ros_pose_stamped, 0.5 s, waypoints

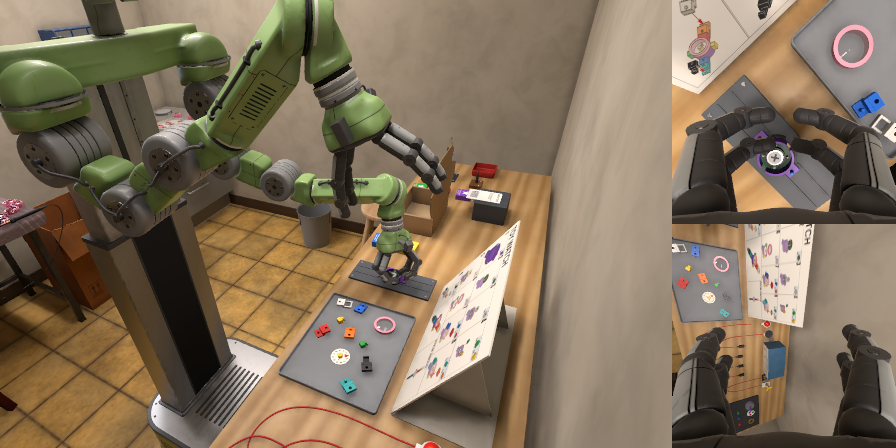R 694 -93 486, 41 11 -90, 90 8 42, 126, tips 18 -74 147, 18 74 147, -18 74 147, -18 -74 147. L 615 215 50, 22 -20 -96, -68 -74 0, 17, tips 18 16 131, 18 -17 131, -18 -16 130, -18 16 131. Base. Camera 866 -565 748, -41 74 -53, 89 46 -5
right_pose: {position: {x: 0.6938, y: -0.0931, z: 0.4864}, orientation: {x: 0.654, y: 0.724, z: 0.185, w: 0.119}}
right_gripper: {position: 0.1261}
right_thumb: {thumb_x: 0.0184, thumb_y: -0.0738, thumb_z: 0.1467}
right_index: {index_x: 0.0184, index_y: 0.0737, index_z: 0.1467}
right_middle: {middle_x: -0.0184, middle_y: 0.0737, middle_z: 0.1467}
right_ring: {ring_x: -0.0184, ring_y: -0.0736, ring_z: 0.1467}
left_pose: {position: {x: 0.6149, y: 0.2150, z: 0.0502}, orientation: {x: 0.921, y: -0.360, z: 0.138, w: 0.053}}
left_gripper: {position: 0.0170}
left_thumb: {thumb_x: 0.0184, thumb_y: 0.0163, thumb_z: 0.1308}
left_index: {index_x: 0.0184, index_y: -0.0167, index_z: 0.1309}
left_middle: {middle_x: -0.0184, middle_y: -0.0163, middle_z: 0.1302}
left_ring: {ring_x: -0.0184, ring_y: 0.0162, ring_z: 0.1306}
base: {forward: 0.0000, left: 0.0000, turn_left: 0.000}

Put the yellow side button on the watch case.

right_pose: {position: {x: 0.6941, y: -0.0930, z: 0.4862}, orientation: {x: 0.654, y: 0.724, z: 0.185, w: 0.119}}
left_pose: {position: {x: 0.6125, y: 0.1770, z: 0.0514}, orientation: {x: 0.734, y: -0.658, z: 0.124, w: 0.113}}
left_gripper: {position: 0.0163}
left_thumb: {thumb_x: 0.0184, thumb_y: 0.0169, thumb_z: 0.1310}
left_index: {index_x: 0.0184, index_y: -0.0169, index_z: 0.1310}
left_middle: {middle_x: -0.0184, middle_y: -0.0162, middle_z: 0.1303}
left_ring: {ring_x: -0.0184, ring_y: 0.0160, ring_z: 0.1306}
base: {forward: 0.0000, left: 0.0001, turn_left: 0.000}
